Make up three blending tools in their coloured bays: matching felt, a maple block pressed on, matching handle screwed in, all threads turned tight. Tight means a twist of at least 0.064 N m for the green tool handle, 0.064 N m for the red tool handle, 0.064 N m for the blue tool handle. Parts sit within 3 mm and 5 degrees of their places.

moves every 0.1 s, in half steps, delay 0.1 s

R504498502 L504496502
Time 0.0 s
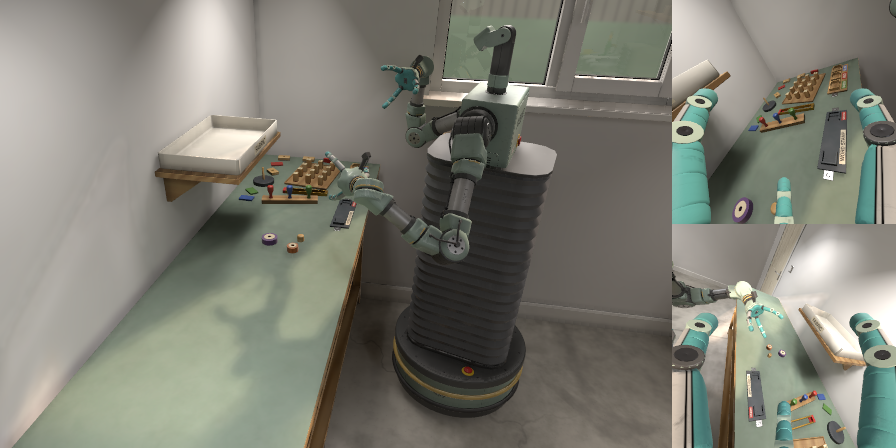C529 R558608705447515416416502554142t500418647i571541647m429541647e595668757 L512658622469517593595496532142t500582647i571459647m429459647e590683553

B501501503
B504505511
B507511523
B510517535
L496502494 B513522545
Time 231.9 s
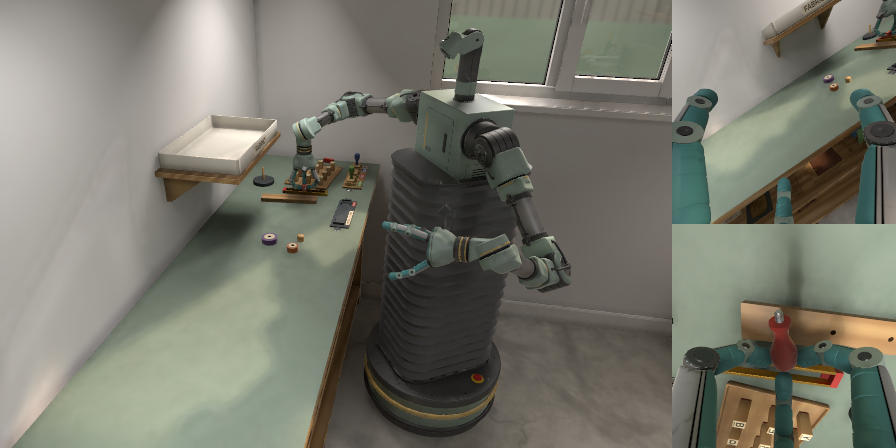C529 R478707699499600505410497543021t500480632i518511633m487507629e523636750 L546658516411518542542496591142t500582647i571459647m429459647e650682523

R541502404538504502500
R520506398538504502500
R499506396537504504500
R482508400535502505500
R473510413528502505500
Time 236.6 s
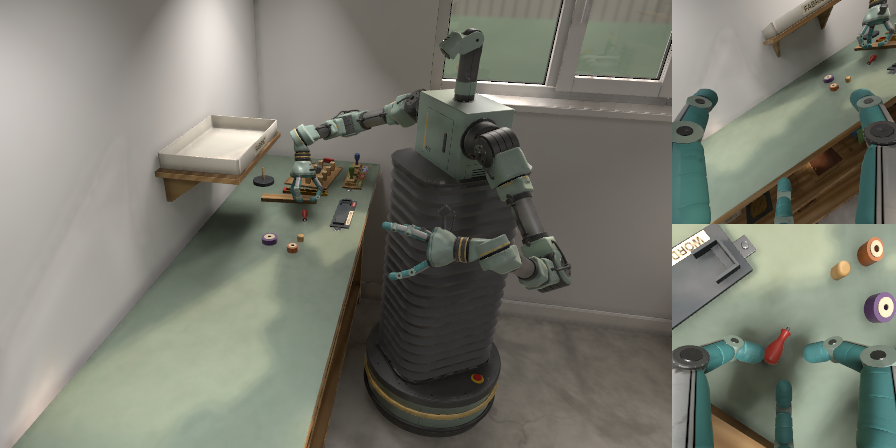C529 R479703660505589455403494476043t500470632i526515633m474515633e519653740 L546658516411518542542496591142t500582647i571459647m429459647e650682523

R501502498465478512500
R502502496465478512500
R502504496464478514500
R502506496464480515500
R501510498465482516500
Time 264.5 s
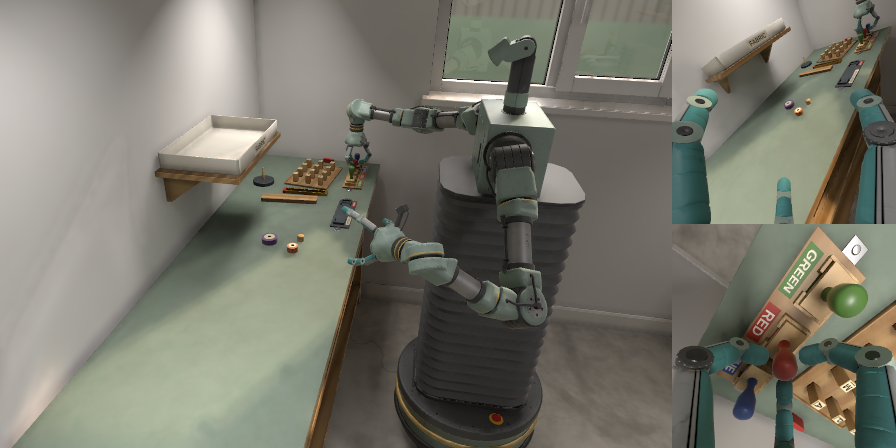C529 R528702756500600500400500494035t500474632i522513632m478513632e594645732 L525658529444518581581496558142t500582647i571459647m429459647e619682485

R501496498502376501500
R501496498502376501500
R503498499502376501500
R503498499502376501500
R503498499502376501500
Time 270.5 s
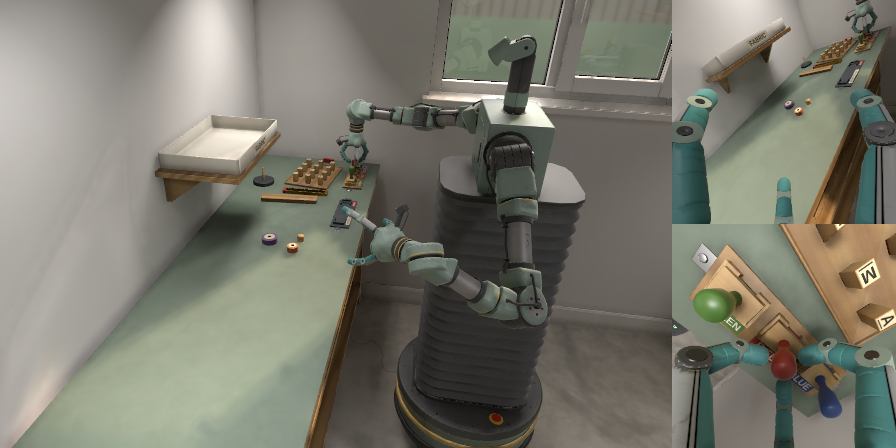C529 R528702756500600500477500597034t500474632i522512632m479512632e594643733 L525658529444518581581496558142t500582647i571459647m429459647e619682485

R501496498501372503500
R501496498501372503500
R503496499500370500500
R504496500502370501500
R503496499502370501500
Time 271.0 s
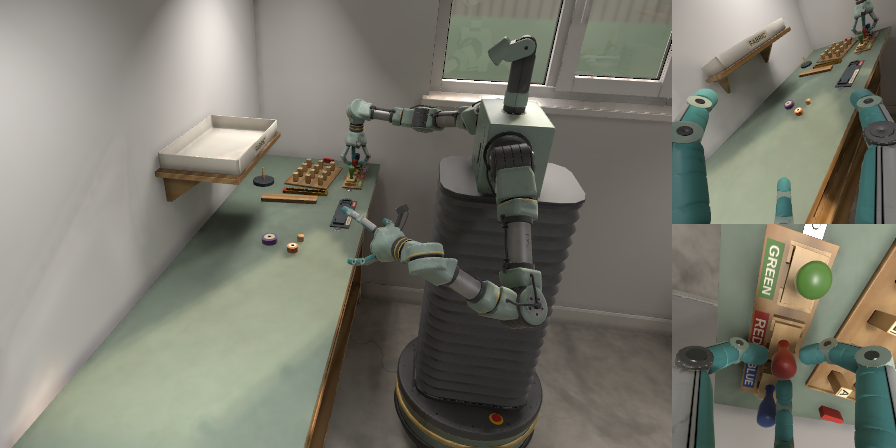C529 R527702756500600500405500531035t500474633i522513633m478513632e594644732 L525658529444518581581496558142t500582647i571459647m429459647e619682485

R503496499502372501500
R503496499502372501500
R503496499502370501500
R501496498502370501500
R502496496502372501500t500503500i499500500
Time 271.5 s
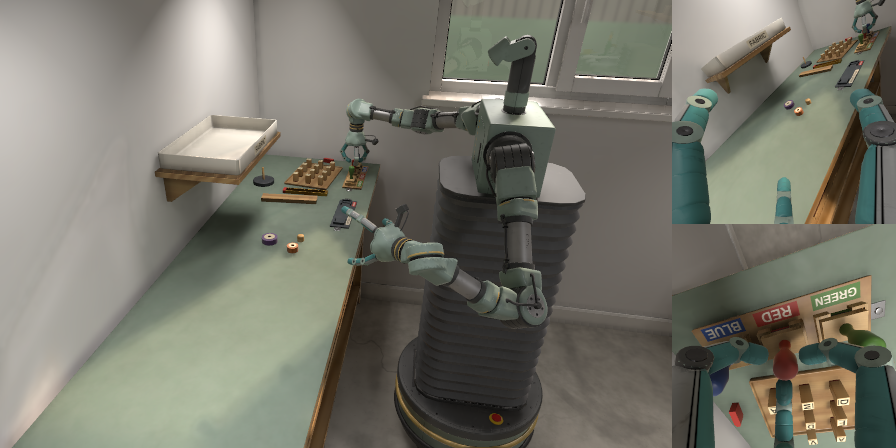C529 R528702756500600500423500436035t500474633i522513633m478513632e594646732 L525658529444518581581496558142t500582647i571459647m429459647e619682485

R503496499500400500500t500511500i492495500m508496500
R503496499500444500500t500502499i498499499m501499499
Rt500503498i496498497m504497498
Rt500502500i495498500m504497500
Rt500502501i497498501m503498501
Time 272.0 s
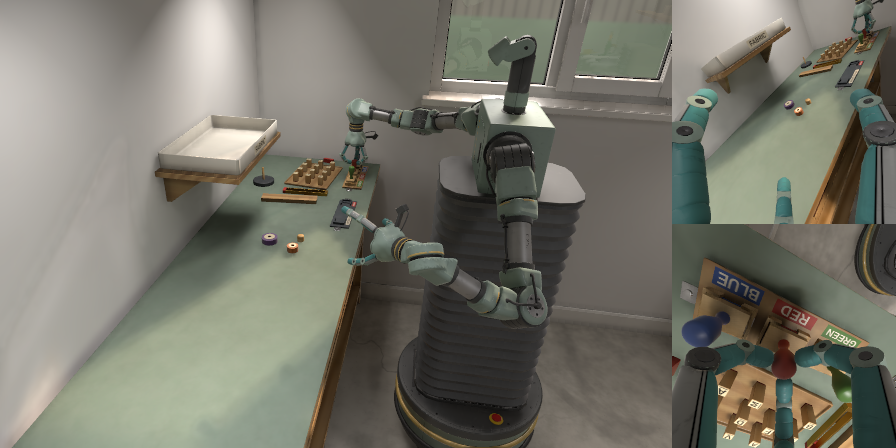C529 R527702756501600500479500402026t500479632i518510632m481511631e593646731 L525658529444518581581496558142t500582647i571459647m429459647e619682485

Rt500500501i500500501m503499501
Rt500500499i499499499m501500499
Rt500503498i495497497m504498497
R503500499500514500500t500503498i495497497m504497497
R504500500500536500500i495497497
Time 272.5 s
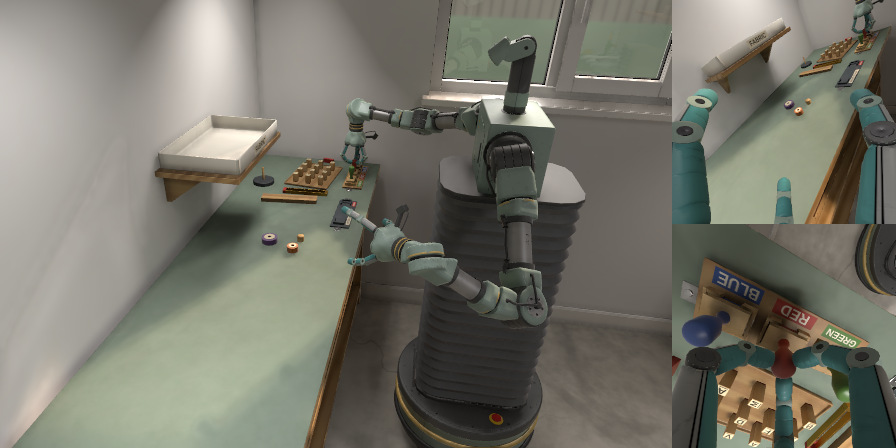C529 R527702756501600500478500402020t500481632i515509632m484509632e593646731 L525658529444518581581496558142t500582647i571459647m429459647e619682485

R504500500500568500500
R503502499500594500500
R502504501498612499500m505497497
R502504501498620499500t500503498i495497496
R503504499498622499500t500504498i494497496m506497497
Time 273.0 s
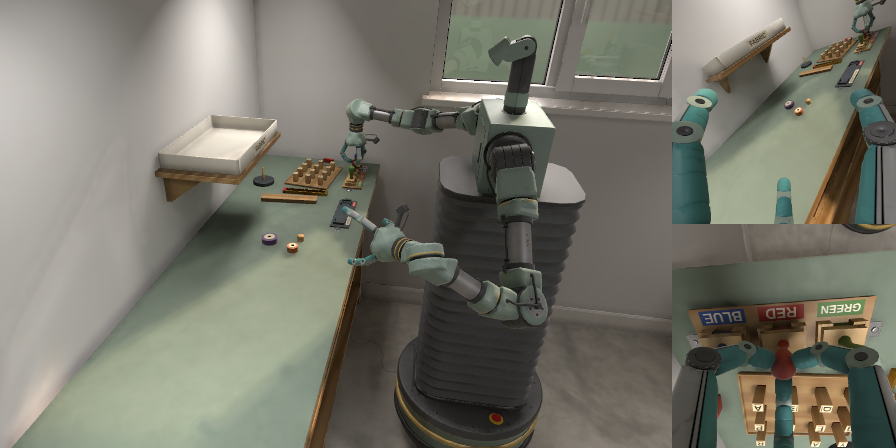C529 R527702756500600500425500434019t500482631i515509631m484509631e593646731 L525658529444517581581496558142t500582647i571459647m429459647e619682485

R504504500498622499500
R504502500498620499500
R504502500498620499500
R503502499498622499500m505496497
R503504499498622499500
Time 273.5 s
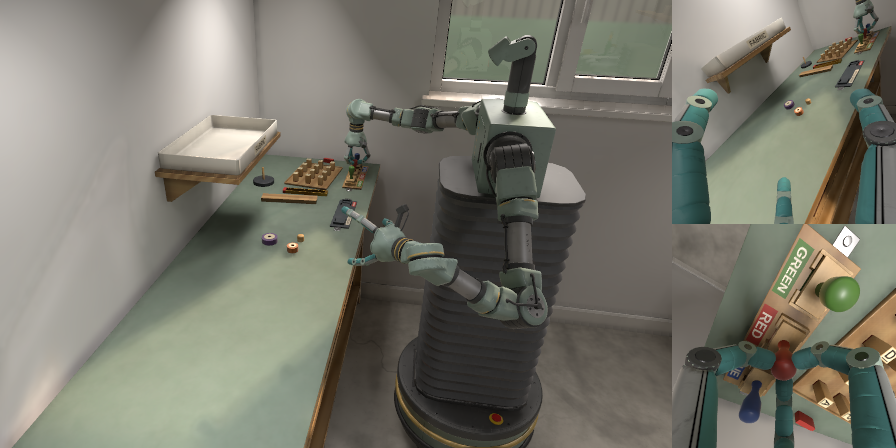C529 R527702756500600500403500523019t500482631i515509631m485509631e594645732 L525658529444517581581496558142t500582647i571459647m429459647e619682485

R503502499498622499500
R504502500498620499500
R504502500498620499500
R503502499498622499500
R503502499498614499500
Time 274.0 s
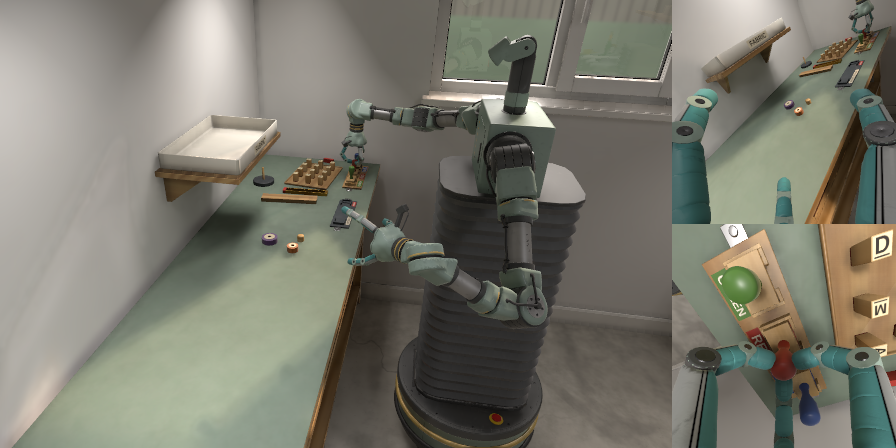C529 R527702756500600500463500593019t500482631i515509631m485509631e594644733 L525658529444517581581496558142t500582647i571459647m429459647e619682485

R503502499498600499500
R503502499500588500500
R503502499500584500500
R503502499498584499500
R503502499498584499500
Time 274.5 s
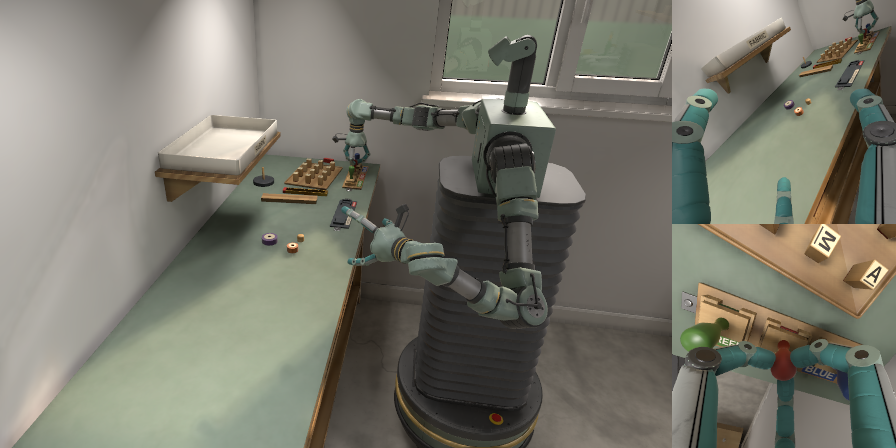C529 R527702756499600500537500593020t500482631i517506631m486510630e595643733 L525658529444518581581496558142t500582647i571459647m429459647e619682485

R503502499498566499500t500502499i496500499m502497499
R503500499500538500500t500500499i500501500m500499500
R503500499500494500500t500498500i501501500m498500500
R503498499500450500500t500497500i502502500m497501500
R503496499500422500500t500496500i503502500m496502500
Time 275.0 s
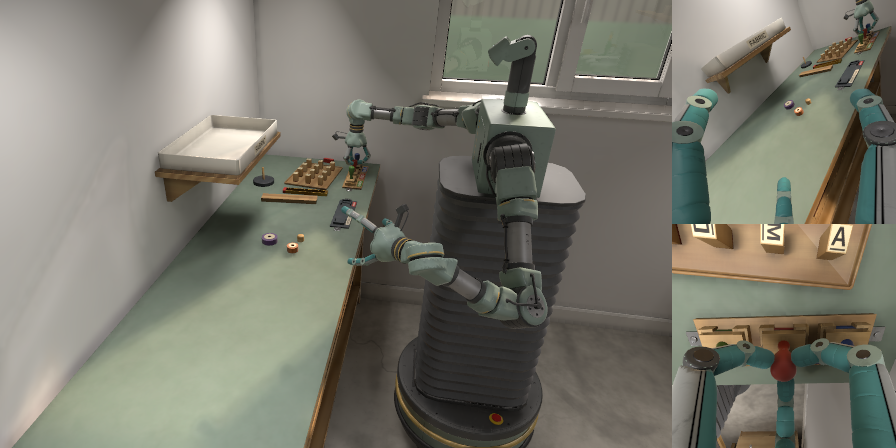C529 R528703756500600500563500578022t500480631i518507631m485511631e595642733 L525658529444518581581496558142t500582647i571459647m429459647e619682485

R503494499502410501500t500495501i504503501m495502501
R501494498502408501500i503504501
R501494498502408501500t500500502i500503502m498499502
R501494498500428500500t500507501i491497501m507495501
R503494499500458500500m508494501
